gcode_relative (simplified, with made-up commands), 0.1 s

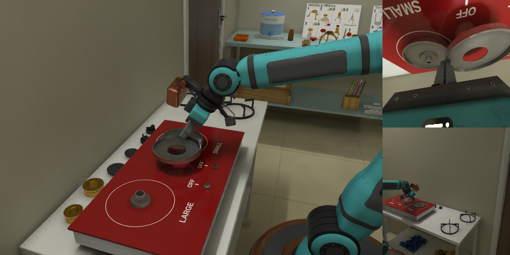R 526 -60 136, 51 -7 -86, 12 99 -1, 2. Camera 381 733 593, 14 -87 -47, -99 -16 0

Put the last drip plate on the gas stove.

G91 G1 X10.7 Y21.3 Z0.0 A0.0 B-0.1 C3.2 S0.4
